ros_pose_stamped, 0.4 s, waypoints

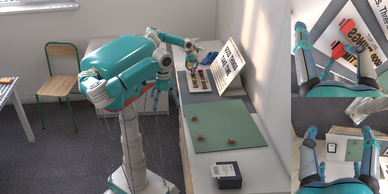R 446 -183 489, -1 0 -100, 0 100 0, 126, tips 0 -73 123, 72 0 123, 0 72 123, -72 0 123. L 35 730 70, 18 6 -98, 78 60 18, 35, tips 0 23 123, 90 0 113, 0 -25 124, -90 0 113. Base. Camera 1110 -1042 1288, -55 60 -58, 77 63 -8
right_pose: {position: {x: 0.4462, y: -0.1826, z: 0.4886}, orientation: {x: 0.000, y: -1.000, z: -0.001, w: 0.003}}
right_gripper: {position: 0.1261}
right_thumb: {thumb_x: 0.0000, thumb_y: -0.0726, thumb_z: 0.1232}
right_index: {index_x: 0.0724, index_y: 0.0000, index_z: 0.1233}
right_middle: {middle_x: 0.0000, middle_y: 0.0724, middle_z: 0.1233}
right_ring: {ring_x: -0.0724, ring_y: 0.0000, ring_z: 0.1233}
left_pose: {position: {x: 0.0349, y: 0.7299, z: 0.0700}, orientation: {x: 0.440, y: 0.893, z: 0.069, w: 0.068}}
left_gripper: {position: 0.0348}
left_thumb: {thumb_x: 0.0000, thumb_y: 0.0233, thumb_z: 0.1232}
left_index: {index_x: 0.0904, index_y: 0.0000, index_z: 0.1134}
left_middle: {middle_x: 0.0000, middle_y: -0.0249, middle_z: 0.1237}
left_ring: {ring_x: -0.0899, ring_y: 0.0000, ring_z: 0.1133}
base: {forward: 0.0000, left: 0.0000, turn_left: 0.000}

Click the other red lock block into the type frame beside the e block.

right_pose: {position: {x: 0.4463, y: -0.1826, z: 0.4885}, orientation: {x: 0.000, y: -1.000, z: -0.001, w: 0.003}}
left_pose: {position: {x: 0.0360, y: 0.7290, z: 0.0671}, orientation: {x: 0.438, y: 0.894, z: 0.067, w: 0.070}}
left_gripper: {position: 0.0198}
left_thumb: {thumb_x: 0.0000, thumb_y: 0.0209, thumb_z: 0.1225}
left_index: {index_x: 0.0903, index_y: 0.0000, index_z: 0.1135}
left_middle: {middle_x: 0.0000, middle_y: -0.0205, middle_z: 0.1224}
left_ring: {ring_x: -0.0903, ring_y: 0.0000, ring_z: 0.1130}
base: {forward: 0.0000, left: 0.0002, turn_left: 0.000}
